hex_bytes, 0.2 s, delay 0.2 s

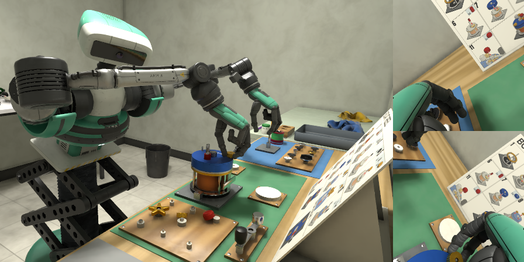R 104 241 725, 0 100 0, 100 0 -1, 12, tips 16 32 124, 25 59 125, 2 58 125, -10 41 57, -22 41 52. L 236 225 932, 0 100 0, -89 0 45, 29, tips 15 -24 124, 24 -69 125, 6 -69 125, -10 -40 66, -22 -40 59. Base. Camera 356, 1 25 97, 100 -5 0

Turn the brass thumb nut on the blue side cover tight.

800800800800800800FFE7EC7D082880C81380A80282080E7FD80F7F4800800800800800800800800800B1C800800800800800800800800800800800800800800800800800800
